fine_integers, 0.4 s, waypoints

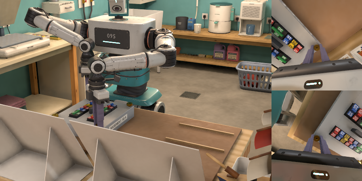R 288 -50 82, 0 0 -100, 91 42 0, 26. L 556 177 81, 0 0 -100, 55 84 0, 25. Base. Camera 1746 979 749, -83 -44 -34, -46 89 -1
28830,-5026,8233,-16947,-26424,-9,2567,55632,17743,8099,8945,30091,-14,2517,0,0,0

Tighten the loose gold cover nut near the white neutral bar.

28849,-5085,8236,-16971,-26447,9,4067,55588,17811,8128,8935,30095,-12,4017,-33,-1,0
